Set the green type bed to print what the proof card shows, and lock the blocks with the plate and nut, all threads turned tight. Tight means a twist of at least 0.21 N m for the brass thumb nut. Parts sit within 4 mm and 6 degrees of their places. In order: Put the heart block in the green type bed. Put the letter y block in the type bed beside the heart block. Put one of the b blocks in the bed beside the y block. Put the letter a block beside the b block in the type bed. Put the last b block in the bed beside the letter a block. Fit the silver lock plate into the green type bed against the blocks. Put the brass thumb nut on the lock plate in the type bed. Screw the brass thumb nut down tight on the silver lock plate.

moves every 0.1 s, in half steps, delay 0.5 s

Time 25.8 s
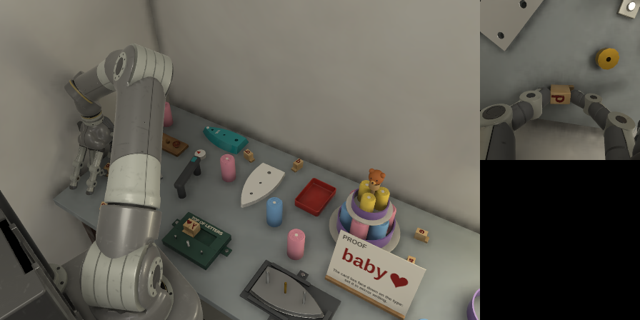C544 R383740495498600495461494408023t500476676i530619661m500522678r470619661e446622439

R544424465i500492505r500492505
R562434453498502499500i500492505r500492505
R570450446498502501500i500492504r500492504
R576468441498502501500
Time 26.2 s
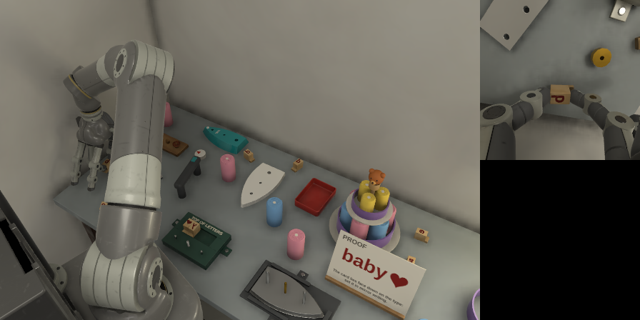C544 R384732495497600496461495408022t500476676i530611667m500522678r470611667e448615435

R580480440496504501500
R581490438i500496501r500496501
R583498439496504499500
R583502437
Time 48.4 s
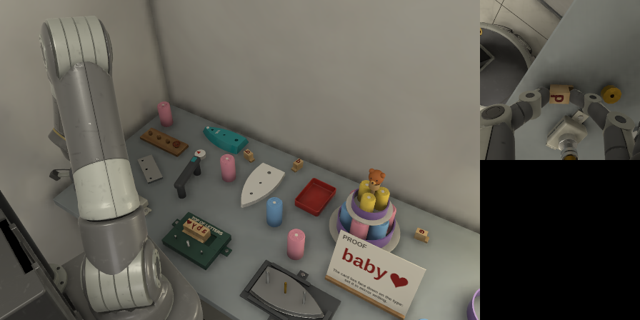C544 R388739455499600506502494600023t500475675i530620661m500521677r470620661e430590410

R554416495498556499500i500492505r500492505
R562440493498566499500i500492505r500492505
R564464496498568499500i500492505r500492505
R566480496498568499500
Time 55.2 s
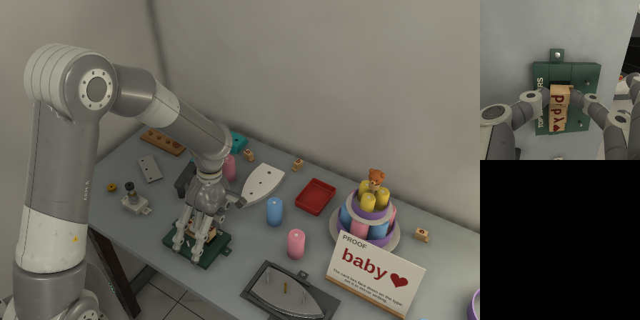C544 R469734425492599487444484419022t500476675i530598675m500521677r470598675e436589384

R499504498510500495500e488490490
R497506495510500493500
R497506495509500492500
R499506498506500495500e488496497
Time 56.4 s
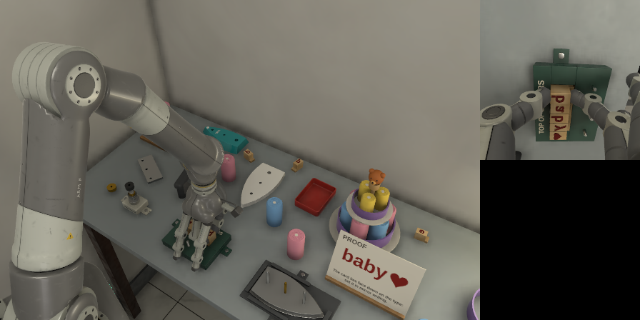C544 R468737424497600496444495417022t500476675i530598675m500522677r470598675e431588385

Rt500495500m500502499
hold
Rt500495501
R500502500t500495501
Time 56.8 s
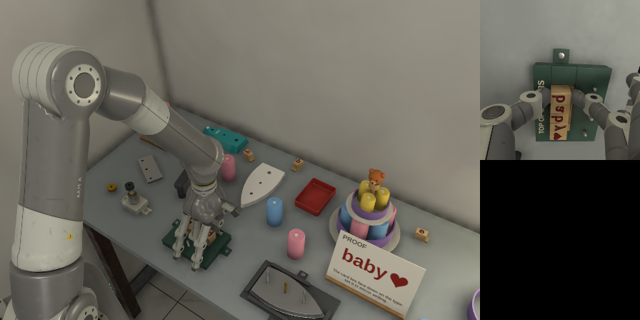C544 R468737424497600496444495417025t500476675i530598675m500525678r470598675e431588385

hold
Rt500495501
hold
Rt500495502
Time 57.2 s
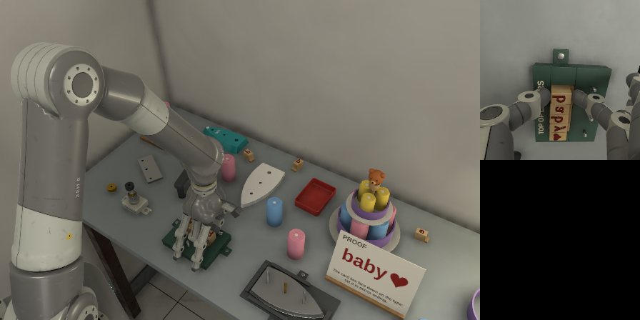C544 R468737424497600496444495417029t500474674i530598675m500526677r470598675e430588385

hold
R498502501
R490502505
R490502505t500502502i500527481m500497501r500527481e487504509
R493502502t500503501
R496504501t500504501m500497501
Rt500505500m500495500
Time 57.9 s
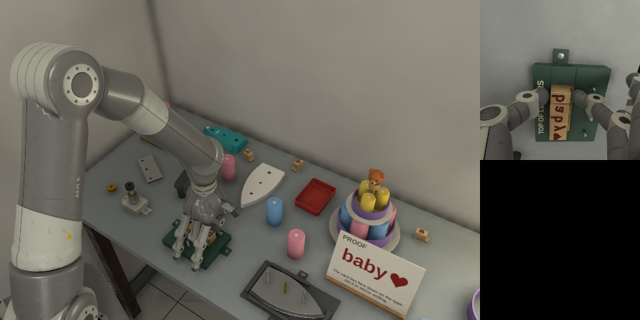C544 R468737424498600496444495418032t500471675i530598675m500526677r470598675e430588385

Rt500505500i500502498m500495500r500502498
Rt500506500m500499500
Rt500503499m500495498
Rt500508497i500495504m500486495r500495504
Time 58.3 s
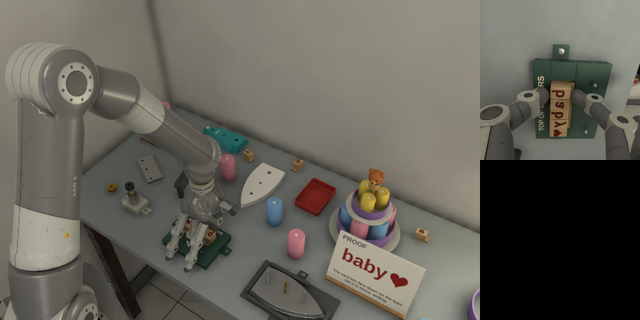C544 R467737425498600496444495418028t500473676i530624658m500524678r470624658e428588386

Rt500513495i500493506m500478491r500493506
R499504498t500514495i500492506m500477491r500492506
Rt500514495i500492506m500477491r500492506
Ri500492506r500492506
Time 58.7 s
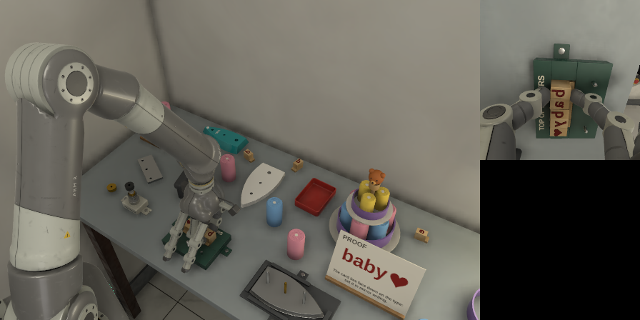C544 R467737425498600496444496417025t500475676i530624657m500523678r470624657e428588386

Ri500492505r500492505
Ri500492505r500492505
Ri500492505r500492505
Ri500492505r500492505
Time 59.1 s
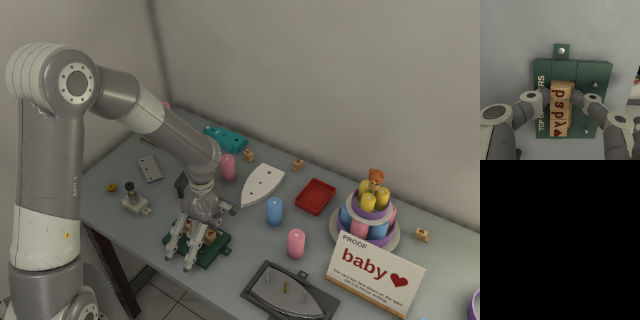C544 R467737425498600496444495417022t500476676i530615664m500521678r470615664e428588386

Ri500492505r500492505
R499500498i500491504r500491504
R499494498
R501490498
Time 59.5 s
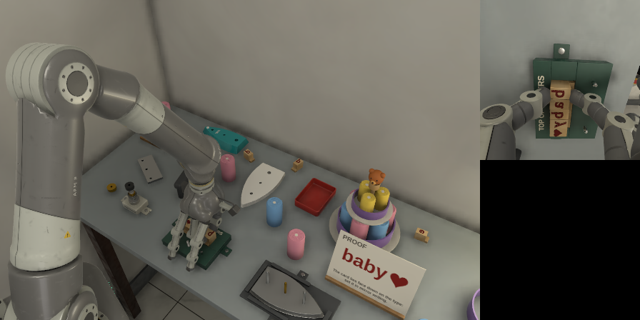C544 R467737425498600496444495417022t500476676i530606671m500521678r470606671e428588386

R500486500
R500488500
hold
hold
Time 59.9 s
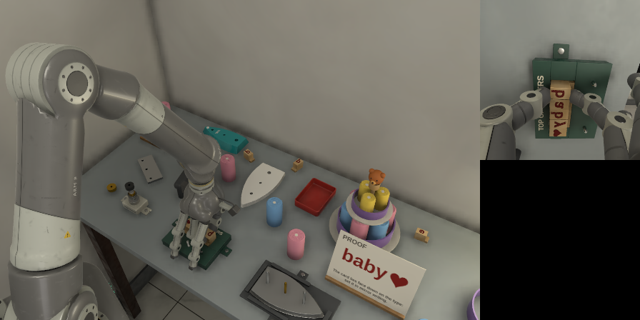C544 R467737425497600496444495417022t500476676i530596675m500521678r470596675e428588385

hold
R507500498502498521500e534510506
R511500497504494543500e566524517
R517502499508492552500e578538527
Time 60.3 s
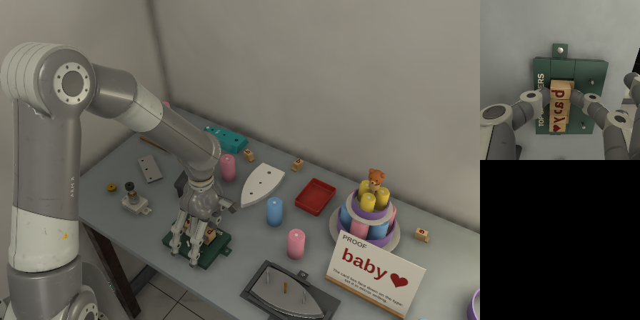C544 R467734425497600495444495417022t500476676i530595675m500521678r470595675e428587384

R512504501508494542500e563538527
R506506502
R501508502502500507500
R499506502
R499504502502500499500
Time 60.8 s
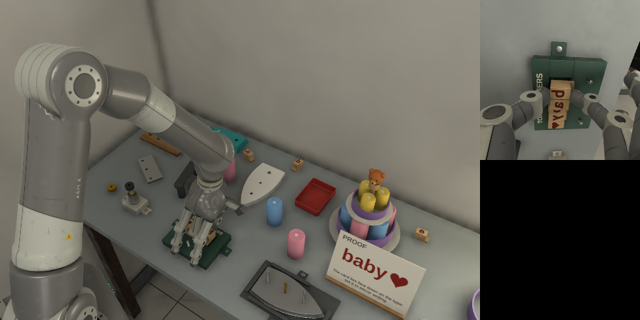C544 R468734425478597496448485416022t500476676i530595675m500521678r470595675e438592388

R496504499508500494500
R495504496511500491500
R497504495510500493500
R497502497507500496500
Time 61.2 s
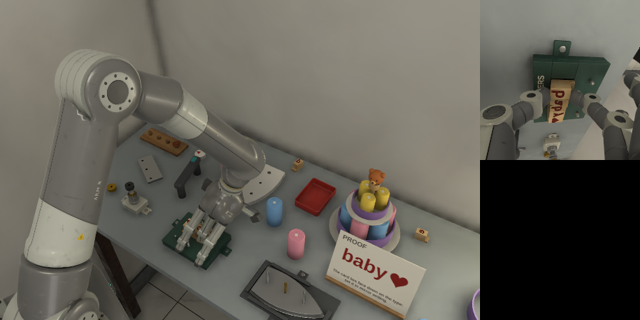C544 R469736425464593499452480414022t500476676i530595675m500521678r470595675e443595390

hold
hold
Rt500510497i500499501m500483494r500499501
Rt500504499i500500501m500494498r500500501
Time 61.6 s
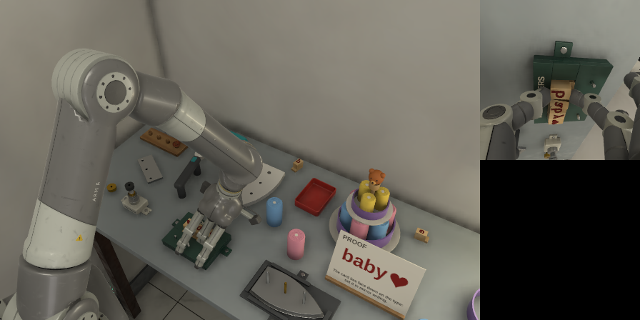C544 R469736425468595504451487413022t500476675i530595675m500521678r470595675e442592387

Rt500499500i500500499m500501500r500500499
Rt500498500i500500499m500502500r500500499
Rt500497500m500503500
Rt500496500i500501500r500501500
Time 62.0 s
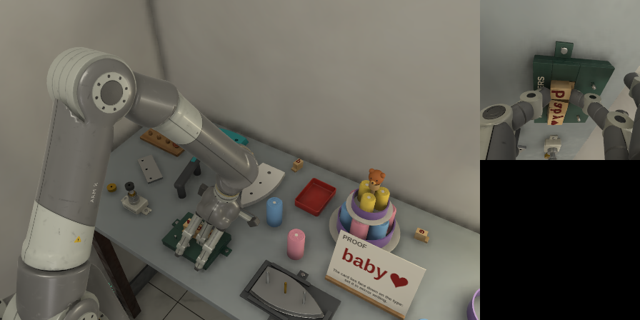C544 R469736424469595506451490413022t500476675i530595676m500521678r470595675e441592386

Ri500502499m500503500r500502499
Rt500496500
hold
Rt500497500i500501500r500501500
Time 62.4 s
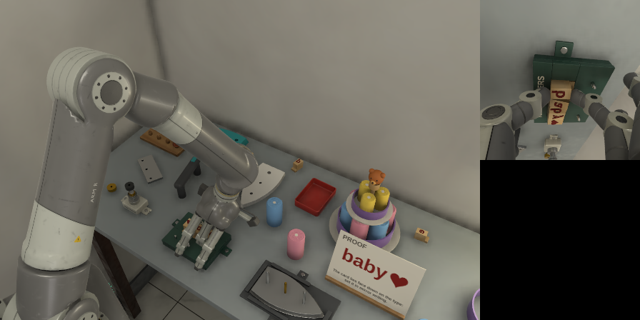C544 R468736424469595506451490413026t500475676i530595675m500524678r470595675e441592386

hold
hold
hold
R500494500t500490501i500512494m500507500r500512494
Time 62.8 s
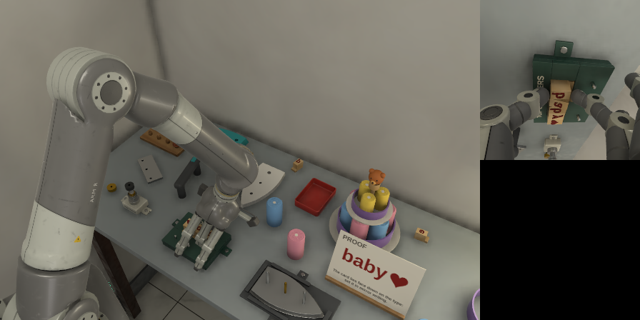C544 R468736424469595506451490413033t500471675i530597674m500527678r470597674e441592386

R500488500499500498500t500489501i500516491r500516491
R493488502495502490500t500493501i500520487r500520488
R485494502491504481500t500499500i500516489r500516489
R480498503489506474500r500511491
R479502502489506474500i500507495r500506495
R482504505489506474500r500503497
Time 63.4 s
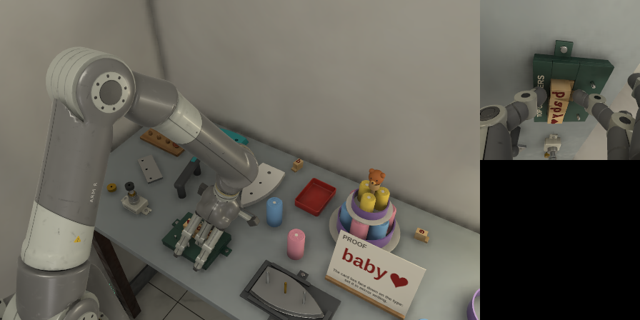C544 R469735424471595506451490414047t500463676i530609668m500533678r470609668e441591385

R488506507490504478500r500505496
R493510504493502488500i500502498r500503497
R498512499
R502510501
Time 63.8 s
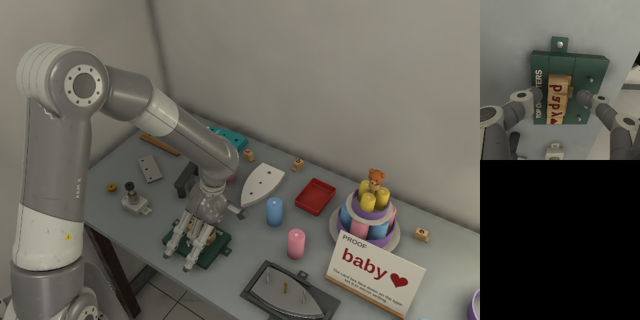C544 R465735425486599500446492416048t500463676i530623659m500534678r470621660e429588385

R503508503i500503497
R503506505
R505504506500500500500
R504504507
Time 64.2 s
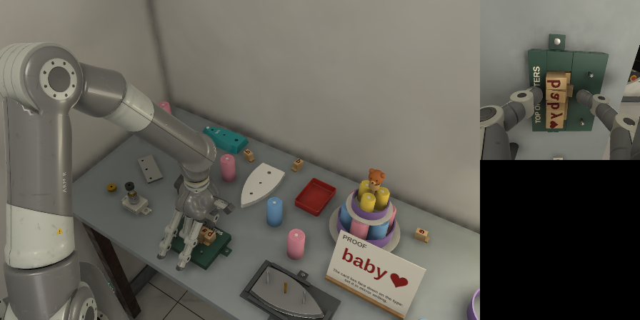C544 R464737426496600495444494418048t500463676i530622659m500534678r470624657e422589388

R504504507t500497501
R504504507
R504504507t500495502
hold
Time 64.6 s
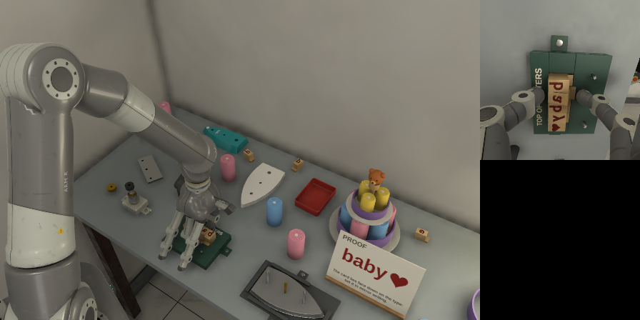C544 R464737426497600496444495418045t500466675i530622659m500534678r470625657e422590389

Rt500498501
Rt500499500
hold
R500496500
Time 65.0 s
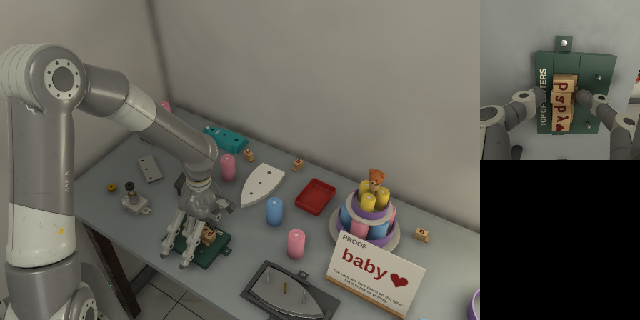C544 R465738428497600496444495418047t500464676i530622659m500534678r470625657e422591390

R500476500
R500458500t500501500
R500468500
hold
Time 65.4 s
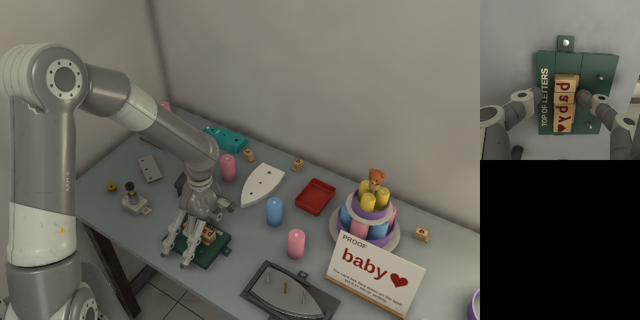C544 R465737428497600496444495418048t500463676i530622659m500534678r470625657e422591390

R500500500
hold
hold
hold
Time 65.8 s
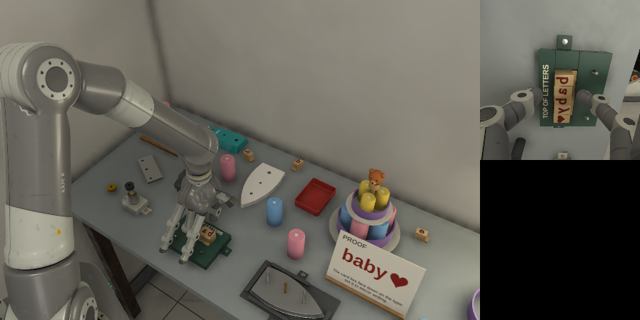C544 R465731428497600496444495418048t500463676i530622659m500534678r470625657e421588386

Rt500497501m500503501
Rt500484505m500516504
Rt500463505m500536504
Rt500450499m500548499
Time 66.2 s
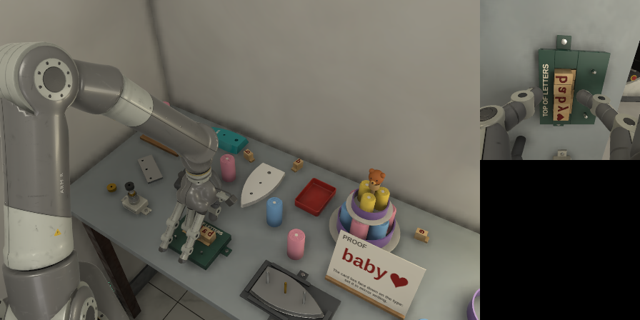C544 R465731428497600496444495418047t500464676i530622659m500534678r470625657e421588386

Rt500461497m500541496
Rt500477495m500524495
Rt500485495
Rt500492497
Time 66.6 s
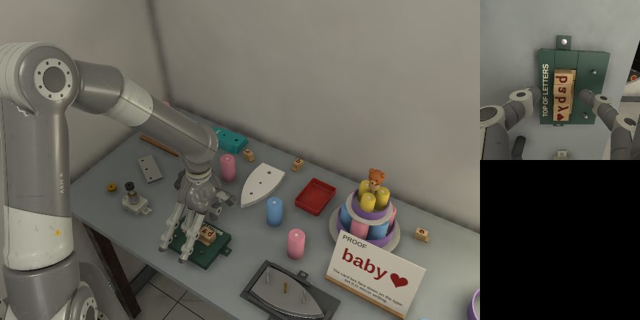C544 R465731428497600496444494418076t500450681i530622659m500550682r470625657e421588386

Rt500495498
R499490502500498500500t500507499i500503498m500492500
R499472504500494500500t500512500m500488500
R496458507500480500500m500489500
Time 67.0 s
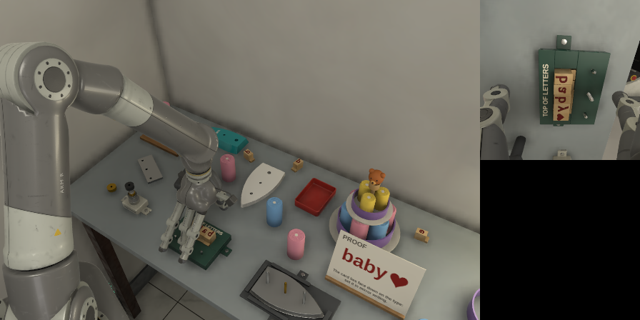C544 R465731428497600496444494418152t500410677i530622659m500590678r470625657e421588386

R490452514500462500500t500509499m500490499
R483456522500446500500t500508499m500489499
R479466527500434500500t500507500m500489500
R479478527500430500500t500507500m500488500
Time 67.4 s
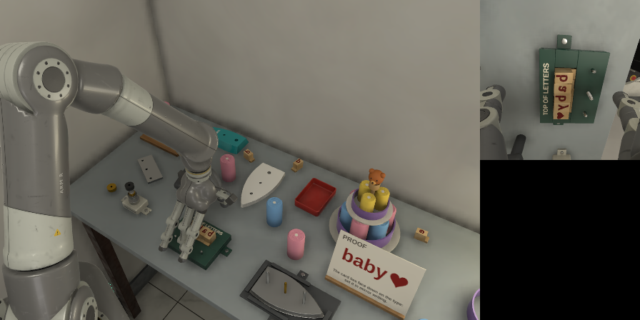C544 R465727429497600495447495415140t500417677i530624658m500580679r470625657e420587385

R479486527500428500500t500507500m500487500
R479490527500428500500t500507500m500488500
R479492529502430501500t500508500m500488500
R479496529502430501500t500508500m500488499
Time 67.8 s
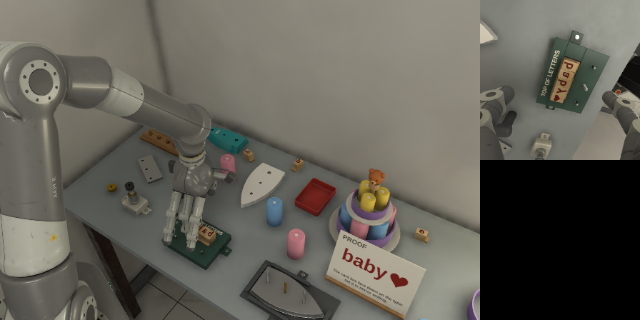C544 R462719433499600495481495402121t500425676i530625657m500569678r470625657e419583378

R479498527500428500500t500509499m500488494
R478500527500430500500t500510500m500488489
R478500527502430501500t500510500m500490488
R479500527501430502500t500510500m500496493
